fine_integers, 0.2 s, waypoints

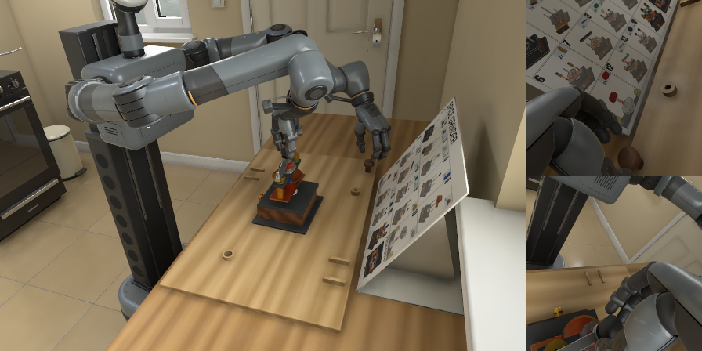R 601 -81 192, 0 0 -100, -77 64 0, 28, tips 17 24 123, 26 70 124, 6 69 125, -13 41 66. L 715 194 75, 0 0 -100, -87 49 0, 41, tips 16 -18 124, 26 -76 125, 6 -76 125, -13 -40 66. Base. Camera 1004 -778 610, -48 71 -52, 85 53 -7
60133,-8062,19249,-13307,28428,-8,2848,1703,2425,12345,2559,6954,12421,560,6893,12460,-1314,4054,6630,71497,19386,7510,15816,-27132,-22,4136,1635,-1795,12357,2615,-7565,12470,560,-7598,12481,-1313,-4039,6621,0,0,0

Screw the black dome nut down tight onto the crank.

60133,-8062,19249,-11526,29233,35,1981,1702,2910,12345,2556,6623,12420,560,6451,12461,-1328,4046,6589,71552,19373,7539,15817,-27136,-26,4151,1646,-1790,12358,2584,-7574,12467,560,-7605,12477,-1321,-4038,6631,0,2,-7
